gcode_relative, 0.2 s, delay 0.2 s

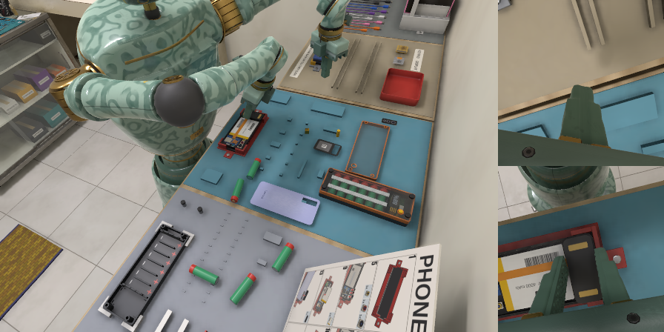R 319 112 35, -34 -8 -94, -27 96 1, 30. L 424 360 73, 0 2 -100, 96 -28 0, 0. Base. Camera 814 -370 610, -47 43 -77, 74 66 -9

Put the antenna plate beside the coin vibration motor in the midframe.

T1 G91 G1 X0.0 Y0.0 Z0.0 A0.0 B0.0 C0.0 S32.7
T2 G91 G1 X0.0 Y0.0 Z0.0 A0.0 B0.0 C0.0 S0.1
